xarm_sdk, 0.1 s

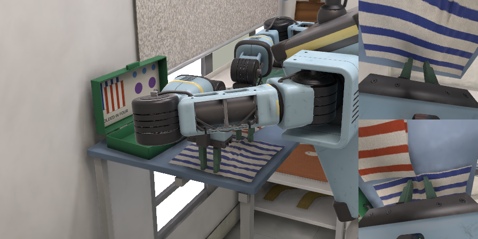R 356 -34 13, 0 0 -100, -100 -2 0, 28. L 350 186 15, 0 0 -100, -100 -3 0, 28. Base. Camera -302 1310 668, 51 -78 -37, -84 -54 -4
right.set_servo_cartesian([356.2, -34.1, 13.2, -179.9, -0.2, -88.8])
right.set_gripper_position(214)
left.set_servo_cartesian([349.6, 186.0, 14.7, -179.9, -0.3, -88.5])
left.set_gripper_position(214)
base.move(0.0, 0.0, 0.0)

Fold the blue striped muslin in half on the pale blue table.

right.set_servo_cartesian([355.4, -34.2, 10.2, -180.0, -0.2, -88.8])
right.set_gripper_position(137)
left.set_servo_cartesian([349.5, 187.0, 13.7, -179.9, -0.2, -88.4])
left.set_gripper_position(137)
base.move(0.1, 0.0, 0.0)
